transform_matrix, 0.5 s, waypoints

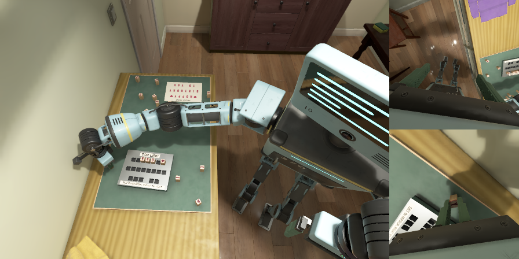R 468 -723 45, 1 0 -100, -18 -98 0, 17. L 432 10 446, 0 0 -100, 0 -100 0, 110. Base. Camera 596 -184 949, -46 -29 -84, -54 84 0
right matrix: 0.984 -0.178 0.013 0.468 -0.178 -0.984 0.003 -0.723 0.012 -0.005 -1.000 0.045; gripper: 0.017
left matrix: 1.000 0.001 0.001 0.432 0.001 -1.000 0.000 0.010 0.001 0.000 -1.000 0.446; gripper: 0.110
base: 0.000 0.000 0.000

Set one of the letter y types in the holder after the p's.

right matrix: 0.947 -0.321 0.013 0.455 -0.321 -0.947 0.000 -0.709 0.013 -0.004 -1.000 0.075; gripper: 0.000
